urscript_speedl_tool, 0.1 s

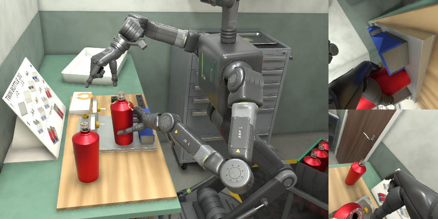R -204 478 1096, -15 98 -14, -74 -21 -64, 72, tips 15 -12 123, 15 106 124, 6 44 74, -10 40 66, -22 39 59. L -137 664 1116, -95 30 -8, 7 -3 -100, 70, tips 16 -3 125, 21 -90 128, 5 -86 126, -12 -90 121, -27 -100 105. Base. Camera 762, 2 46 89, 100 -5 0

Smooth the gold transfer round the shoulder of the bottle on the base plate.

speedl(in_tool([0.093, -0.027, -0.004, 0.01, 0.06, -0.25]), a=5) # right
rq_move(65) # right
set_thumb([0.000, 0.000, 0.000]) # right
set_index([0.000, 0.000, 0.000]) # right
set_middle([0.000, 0.000, 0.000]) # right
set_ring([0.000, 0.000, 0.000]) # right
set_little([0.000, 0.000, 0.000]) # right
speedl(in_tool([0.000, 0.000, 0.000, 0.00, 0.00, 0.00]), a=5) # left
rq_move(108) # left
set_thumb([0.000, 0.000, 0.000]) # left
set_index([0.000, 0.000, 0.000]) # left
set_middle([0.000, 0.000, 0.000]) # left
set_ring([0.000, 0.000, 0.000]) # left
set_little([0.000, 0.000, 0.000]) # left
set_base([0.000, 0.000, 0.00])
